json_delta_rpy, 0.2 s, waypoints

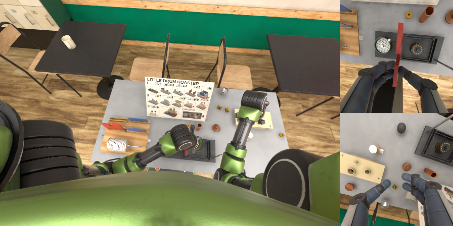R 421 -360 243, 0 0 -100, -39 92 0, 23, tips 0 -21 145, 12 20 146, -12 20 147. L 237 -72 215, 6 11 -99, 0 -99 -11, 2, tips 0 10 144, 12 -9 146, -12 -9 146. Base. Camera 91 5 957, 40 4 -91, 10 -100 0

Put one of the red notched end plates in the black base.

{"right": {"position": {"x": 0.2, "y": -0.1, "z": -0.1}, "grip": 0.19, "thumb": {"thumb_x": 0.0, "thumb_y": -0.7, "thumb_z": -0.1}, "index": {"index_x": 0.0, "index_y": 0.1, "index_z": 0.0}, "middle": {"middle_x": 0.0, "middle_y": 0.1, "middle_z": 0.0}}, "left": {"position": {"x": 0.2, "y": 0.6, "z": -58.9}, "rotation": {"roll": -0.4, "pitch": -0.2, "yaw": 0.0}, "grip": 0.00, "thumb": {"thumb_x": 0.0, "thumb_y": -21.2, "thumb_z": -11.7}, "index": {"index_x": 0.0, "index_y": 17.2, "index_z": -8.3}, "middle": {"middle_x": 0.0, "middle_y": 17.1, "middle_z": -8.1}}, "base": {"forward": -0.1, "left": -0.1, "turn_left": 0.0}}
